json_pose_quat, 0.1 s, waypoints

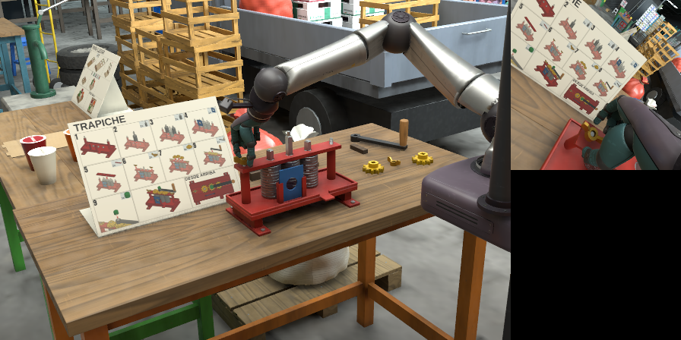R 518 396 173, 1 2 -100, 100 0 1, 26, tips 15 18 124, 15 76 126, 6 43 74, -10 41 66, -22 39 59. Base. Camera -736 1049 707, 81 -44 -37, -49 -87 -5
{"arm": {"position": [0.518, 0.396, 0.173], "rotation": [0.004, -0.707, -0.707, -0.007], "gripper": 0.026, "thumb": [0.015, 0.018, 0.124], "index": [0.015, 0.076, 0.126], "middle": [0.006, 0.043, 0.074], "ring": [-0.010, 0.041, 0.066], "little": [-0.022, 0.039, 0.059]}, "base": [0.000, 0.000, 0.000]}

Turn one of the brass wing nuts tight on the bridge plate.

{"arm": {"rotation": [0.001, -0.707, -0.707, -0.006], "thumb": [0.016, 0.018, 0.124], "index": [0.015, 0.077, 0.126], "little": [-0.021, 0.039, 0.059]}, "base": [0.000, 0.000, -0.001]}
